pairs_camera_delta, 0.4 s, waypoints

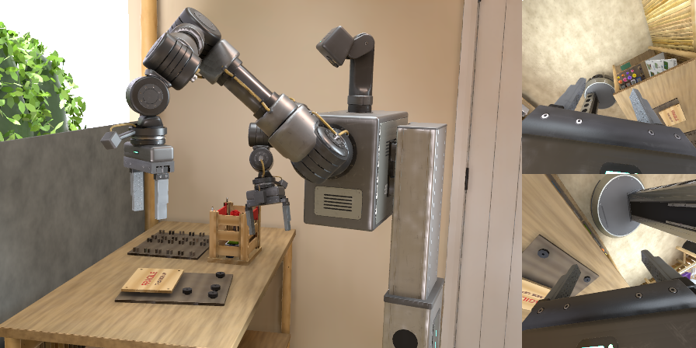R 26 164 1790, 11 99 -11, 87 -15 -48, 110. L -209 64 1120, -1 99 15, -62 -12 77, 80. Base. Camera 618, 2 -99 -15

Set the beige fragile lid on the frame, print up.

R: position x=+3 y=+14 z=-17 rotation rx=-2.7 ry=+17.1 rz=+1.5 | L: position x=-1 y=+0 z=+0 | base forward=+0 left=+0 turn_left=+0.0
